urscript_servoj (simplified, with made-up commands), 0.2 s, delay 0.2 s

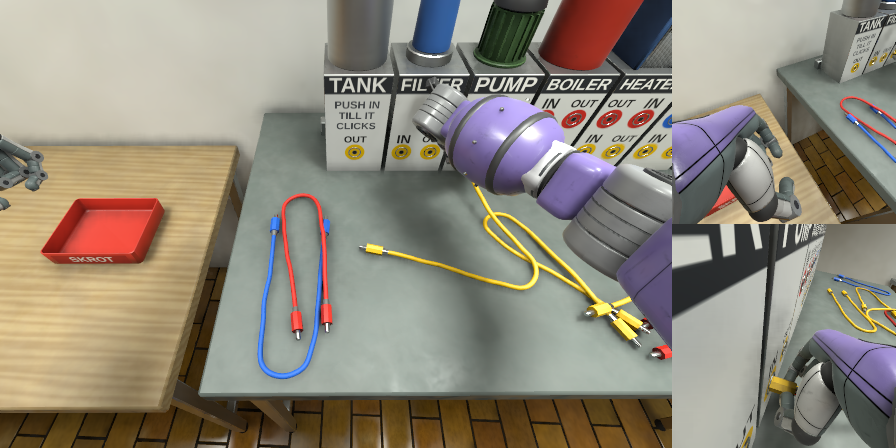R joints 86 22 -72 55 23 -87 134, 671 -271 43, 40 -1 -92, -2 -100 0, 1, tips 15 37 105, 18 61 108, 7 45 63, -11 43 55. L joints 30 73 6 92 100 -82 3, 421 406 193, -26 -42 -87, -96 18 20, 16, tips 17 -25 107, 17 -68 108, 7 -44 75, -10 -40 66. Torso joints 469. Base. Head 0 52. Camera 141 -1 500, 62 0 -79, 0 -100 0
right: servoj([1.4935, 0.3888, -1.2589, 0.9582, 0.4084, -1.5171, 2.3376])
right: rq_move(252)
right: set_thumb([0.015, 0.037, 0.105])
right: set_index([0.018, 0.061, 0.108])
right: set_middle([0.007, 0.045, 0.063])
right: set_ring([-0.011, 0.043, 0.055])
left: servoj([0.5305, 1.2769, 0.1131, 1.6073, 1.7397, -1.4335, 0.0580])
left: rq_move(213)
left: set_thumb([0.017, -0.025, 0.107])
left: set_index([0.017, -0.068, 0.108])
left: set_middle([0.007, -0.044, 0.075])
left: set_ring([-0.010, -0.040, 0.066])
set_torso([0.469])
set_base([0.000, 0.000, 0.0000])
set_head([0.0000, 0.9063])

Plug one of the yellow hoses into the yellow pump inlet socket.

right: servoj([1.4833, 0.4202, -1.2522, 1.0116, 0.4124, -1.5339, 2.3315])
right: rq_move(255)
right: set_thumb([0.021, 0.060, 0.089])
right: set_index([0.024, 0.032, 0.089])
left: servoj([0.5255, 1.2769, 0.1172, 1.6094, 1.7397, -1.4330, 0.0586])
left: set_thumb([0.017, -0.024, 0.107])
left: set_index([0.017, -0.068, 0.107])
set_base([0.000, 0.000, 0.0011])
set_head([0.0025, 0.9059])
